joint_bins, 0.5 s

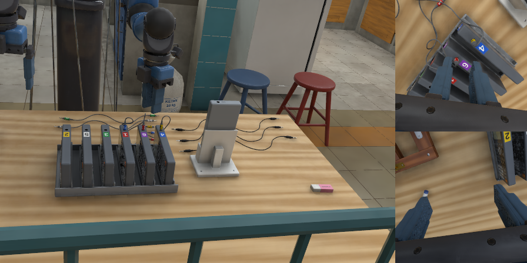R joints -16 34 80 0 -114 16, 597 -68 258, 0 0 -100, 0 100 0, 94. L joints 7 9 102 0 -111 -59, 477 266 168, 0 1 -100, 79 61 0, 28. Torso joints 802. Camera 1520 210 685, -86 16 -48, 10 98 14

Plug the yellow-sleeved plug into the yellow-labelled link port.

128 128 128 128 128 128 255 142 130 118 129 135 115 92 128
